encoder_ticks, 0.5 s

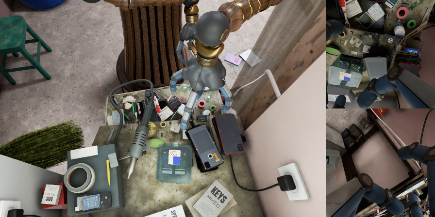R joints 8 22 -112 85 -15 -81 99, 339 191 780, 57 8 -82, 81 13 58, 50, tips 0 35 122, 55 0 179, 1 104 181, -55 0 179. L joints 45 44 -87 102 38 -93 18, 663 125 1010, 18 -1 -98, -83 54 -15, 74, tips 0 -34 119, 96 0 179, 0 -128 166, -93 0 179. Torso joints 586. Camera 1002 -25 1721, -40 3 -92, 10 99 -1
2134,2297,773,3011,1877,1128,3177,50,0,35,122,55,0,179,1,104,181,-55,0,179,2556,2552,1056,3207,2475,986,2251,74,0,-34,119,96,0,179,0,-128,166,-93,0,179,586

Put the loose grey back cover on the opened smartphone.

2134,2297,772,3010,1876,1129,3178,50,0,35,121,55,0,179,1,105,181,-54,0,179,2438,2656,1128,2945,2646,1120,1807,83,0,-33,119,93,0,179,0,-136,162,-92,0,179,587
